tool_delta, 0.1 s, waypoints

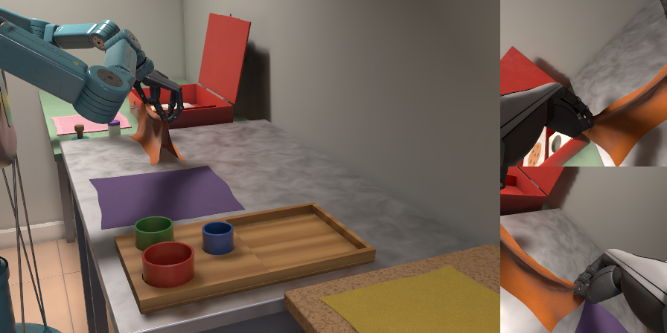R -222 380 1451, 0 100 0, 92 0 38, 0, tips 15 40 124, 22 51 126, 4 50 124. L -312 380 1667, 0 100 0, -92 1 -38, 0, tips 17 -41 123, 22 -53 125, 5 -49 123. Base. Camera 498, 0 34 94, 100 0 0

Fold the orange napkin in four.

R500570470500500500500t504531484i497477488m501493496 L500430470t502471485i496522489m500507496 B500500500
